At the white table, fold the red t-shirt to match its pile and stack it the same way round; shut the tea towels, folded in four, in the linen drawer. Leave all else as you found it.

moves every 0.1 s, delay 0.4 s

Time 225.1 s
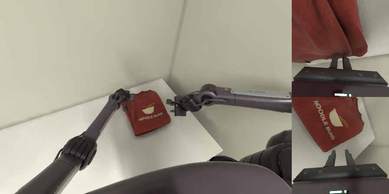C550 R541646350479587545505455589030e618554288 L467671391505583556400500509014e442604274 E485550

L491502492
L491502492
L491501492
L491502493
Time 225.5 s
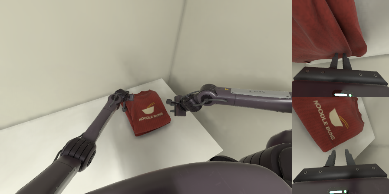C550 R541646350479587545505455589030e618554288 L466671390505583556400500509014e441605273 E485550

L492502493
L493501494
L493502494
L494502495
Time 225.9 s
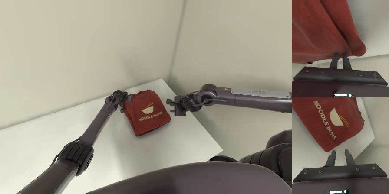C550 R541646350479587545505455589030e618554288 L463671388505583556400500509014e439607271 E485550

L495502495
L496502496
hold
hold
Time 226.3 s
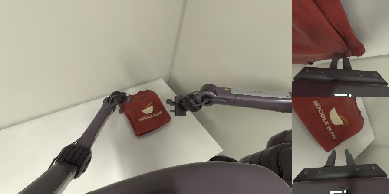C550 R541646350479587545505455589030e618554288 L461671386505582556400500509014e437609269 E485550

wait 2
L498498497
L498494497
L498488497
L499483497500500500503
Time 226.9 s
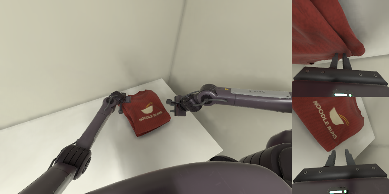C550 R541646350479587545505455589030e618554288 L461671386505582556400500509014e437609268 E485550

L497479494
L493478490499502500507
L489482485499503500500
L486487482499504500505
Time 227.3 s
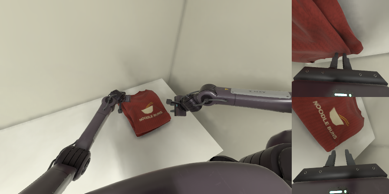C550 R541646350479587545505455589030e618554287 L461667385505583556400500509014e436610267 E485550

L484490480498504500500
L485490480498504500505
L485490480498504500500
L484491480498504500504
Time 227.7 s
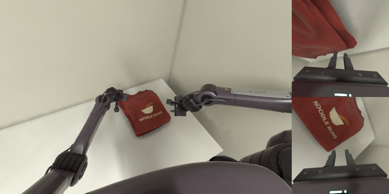C550 R541646350479587545505455589030e618554287 L458659380507583555401500512026e434612264 E485550

L484491480499504501500
L485491481499504501504
L487492483498504500500e501502497
L489493486498503500500
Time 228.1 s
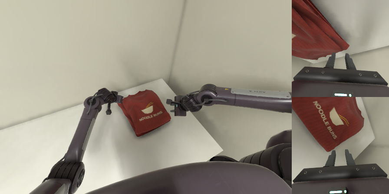C550 R542646350479587545505455589030e618554288 L451655372510585552402500518035e432616257 E485550

L491494490499502500500
L494496492
L497498495500501500500
hold
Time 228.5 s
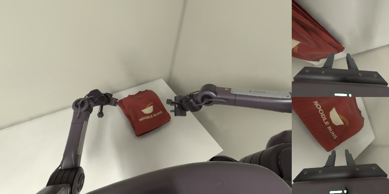C550 R542646350479587545505455589030e618554288 L445651365512586549403500524039e433618253 E485550

hold
L499499499
hold
L501500501500498500500
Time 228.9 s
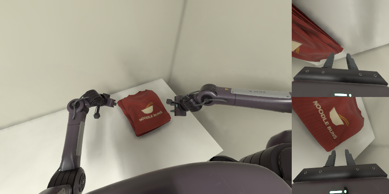C550 R542646350479587545505455589030e618554288 L443650362513586549403500526039e434619252 E485550

L503501503500495500500
L504501505499493500500
L505501507499491500503
L507502510500489500500
L508504512500486500500
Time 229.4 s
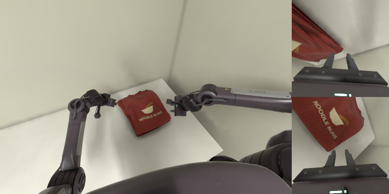C550 R542646350479587545505455589030e619554288 L443650363512586549403500524039e434619252 E485550

L509504513500485499500
L509503513500486499500
L509503512499486500500
L509503512499485500500
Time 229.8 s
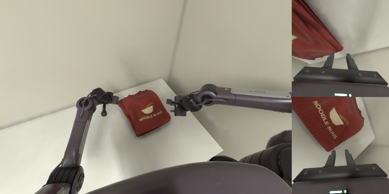C550 R542646350479587545505455589030e618554288 L446652367504587549400500509041e432618254 E485550

L509503513500486500500
L508504513500486500503
L508504512500486500500
L509505512500486500500
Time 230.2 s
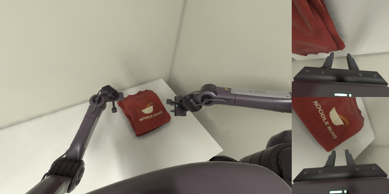C550 R542646350479587545505455589030e618554288 L450654374494588547401501486042e432614259 E485550

L508509511500490500500
L506513509500495500500
L505517507500498500500
L504518505
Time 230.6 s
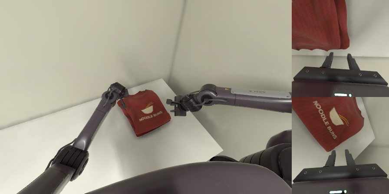C550 R542646350479587545505455589030e618554288 L454656380484588544406500465045e435609267 E485550

L502517502
L501515499
L499511499
L499507499
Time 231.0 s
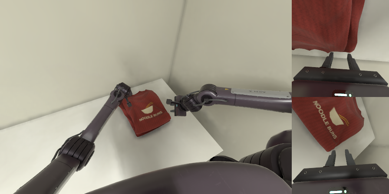C550 R541646350479587545505455589030e618554287 L457663384480588543409500458045e440604274 E485550

hold
L500500498500500500497
L500499498500500500496
L499499498500500500509
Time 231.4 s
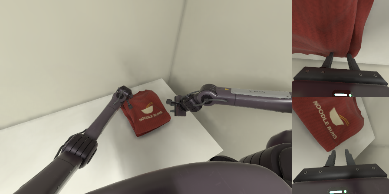C550 R541646350479587545505455589030e618554287 L457669385480588543409500458045e442603276 E485550

hold
hold
hold
hold
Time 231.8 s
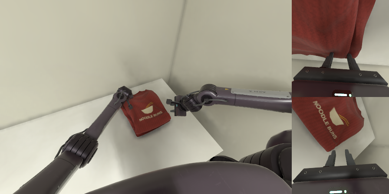C550 R541646350479587545505455589030e618554287 L458670385480588543409500458044e443602276 E485550

hold
L500498498500500500496
hold
hold
L499499498
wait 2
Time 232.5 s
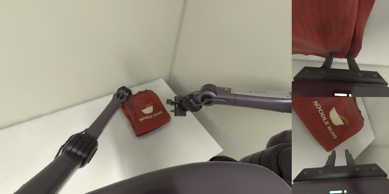C550 R541646350479587545505455589030e618554287 L458670385480588543409500458044e443602276 E485550

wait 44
L499499498500500500495
hold
hold
hold
hold
hold
L499499499500500499496
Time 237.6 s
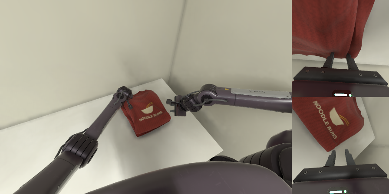C550 R541646350479587545505455589030e618554287 L458670385480588542409500458040e443602276 E485550

hold
hold
hold
L499499498501500500495
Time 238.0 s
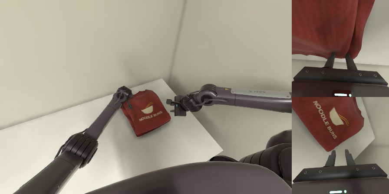C550 R541646350479587545505455589030e618554287 L458670385480588542409500458031e443602276 E485550

hold
hold
L499498498
L499498498500500500496
hold
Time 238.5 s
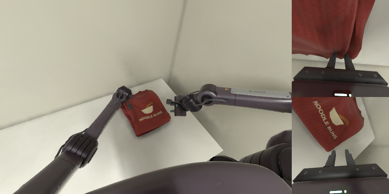C550 R541646350479587545505455589030e618554287 L458670385481588543409501458026e443602276 E485550

L499499498
hold
L499499498500500500495
hold
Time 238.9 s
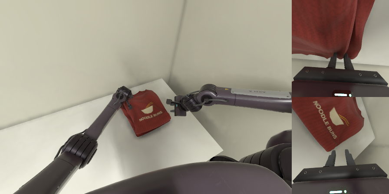C550 R541646350479587545505455589030e618554287 L457670385481588543409501458022e443603275 E485550

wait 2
L499499498500500500496
hold
L499499498500500500496
hold
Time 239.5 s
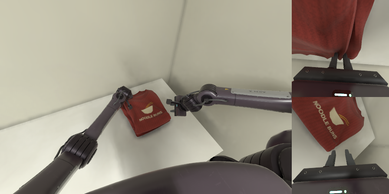C550 R541646350479587545505455589030e618554287 L457670385481588543409500458017e443603275 E485550

L498499498500500500497
hold
hold
hold
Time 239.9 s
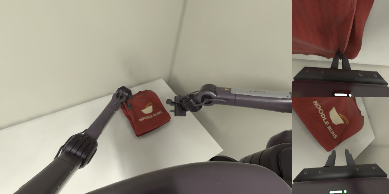C550 R541646350479587545505455589030e618554287 L457670385481588543409500458010e443603275 E485550

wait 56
L498497497
L497495497
L497493497500500500490
L497492496
L497491496
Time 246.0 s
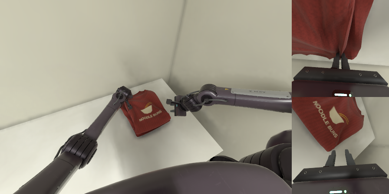C550 R541646350479587545505455589030e618554288 L457670385481588543409500458006e442603275 E485550

L497492496
L498493497
L498494497
hold
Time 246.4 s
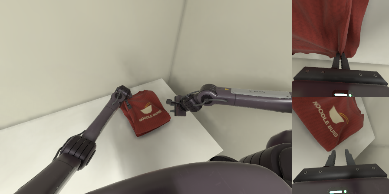C550 R541646350479587545505455589030e618554287 L456667384481588543409500458006e441604274 E485550

L499498498
hold
hold
hold
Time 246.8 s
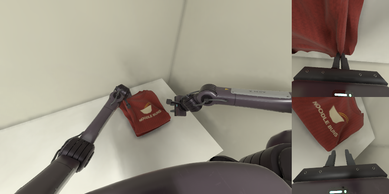C550 R541646350479587545505455589030e618554287 L456665383481588543409500458004e440605273 E485550

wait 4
L498499498
L497500497
L496500495
L496501494
L495502493501500498500
L495502493502500496500
L495502494504500492500
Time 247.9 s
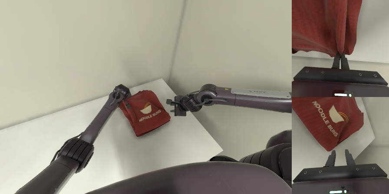C550 R541646350479587545505455589030e618554287 L455665383481588543409500458004e439605272 E485550

L496502495505500489500
L497502496506500488500
L497502496506500488500
L497503496505500490500
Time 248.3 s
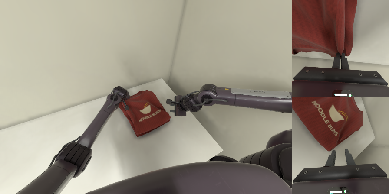C550 R541646350479587545505455589030e618554287 L453666380483588544409504458004e437608269 E485550

L498502497504500491500
L498501498503500493500
L498500498502500495500e498501498
hold
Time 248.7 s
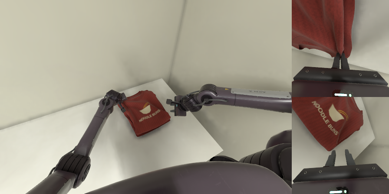C550 R542646350479587545505455589030e618554288 L452667379498586551412523459004e437614262 E485550

L499499498501500499500
hold
L499499499
L499499499500500500510
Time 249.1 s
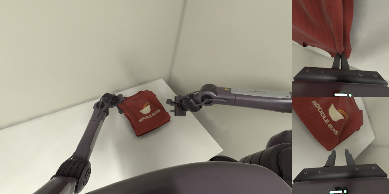C550 R542646350479587545505455589030e618554288 L452668379507583555415534460004e437616259 E485550

hold
L498498498500500500520
L496498497
L494498496500500500522
L493498496
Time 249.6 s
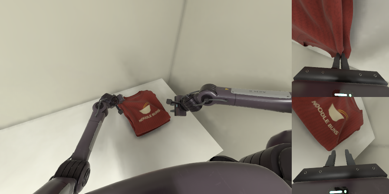C550 R542646350479587545505455589030e618554288 L451668378508583555415535461004e437616258 E485550

L491498495
L489498493
L487498492
L488497493
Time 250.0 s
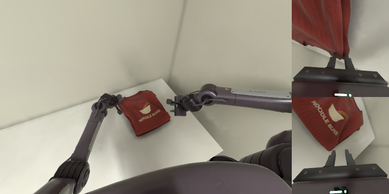C550 R542646350479587545505455589030e618554288 L450667378508583555415534461026e436616258 E485550

L492495494
L493492493
L491491490500500500503
L491489485500503502500
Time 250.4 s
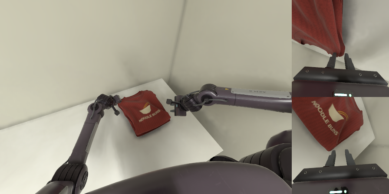C550 R542646350479587545505455589030e618554288 L446667376508583555415534461026e435617255 E485550

L492487481500508505506
L493488478500510507500
L494489477499511508500
L495489476499511508500
